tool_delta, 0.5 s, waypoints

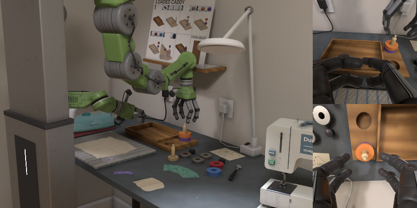R 128 543 1933, 0 100 1, -61 0 79, 56, tips 19 -36 146, 18 36 146, -18 36 147, -18 -36 146. L -61 536 1928, 68 44 59, 65 0 -76, 0, tips 0 0 147, 18 -11 108, -18 -11 108, -18 11 108. Base. Camera 665, 0 24 97, 100 0 0

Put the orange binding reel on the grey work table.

R500499563500500500488t500508501i500492501m500491500r500508501 L500501500499500500500t499502501i500500500m500500500r500500500 B500500500
